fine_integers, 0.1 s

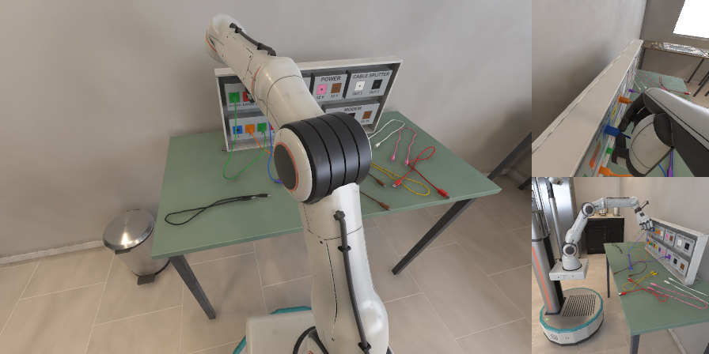R 777 85 226, 45 11 -88, 12 -99 -7, 0, tips 22 53 155, 26 81 157, 9 63 90, -14 60 80, -31 59 73. Base. Camera 21 149 583, 71 -7 -70, -10 -100 0
77658,8515,22610,-29568,-1510,-7221,0,2232,5318,15481,2558,8112,15723,944,6321,8986,-1398,5960,8004,-3089,5926,7283,0,0,0

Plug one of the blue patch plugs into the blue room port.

78302,8240,22499,-29572,-1621,-7228,0,2981,8567,13291,3295,4873,13324,945,6421,8936,-1498,6160,7904,-3020,5902,7286,25,-4,3
